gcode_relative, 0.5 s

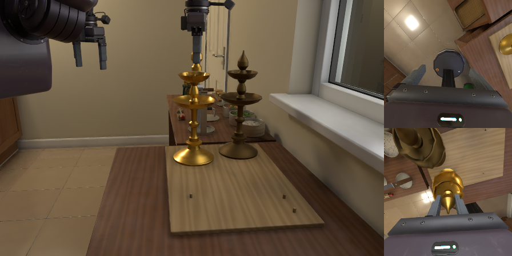R 443 -334 322, -1 0 -100, -88 -48 1, 32. L 373 42 285, 0 0 -100, 0 -100 0, 110. Base. Camera -331 -824 409, 80 52 -31, 55 -84 1

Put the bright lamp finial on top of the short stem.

T1 G91 G1 X-2.7 Y4.6 Z-11.6 A0.1 B0.0 C0.4 S0.2
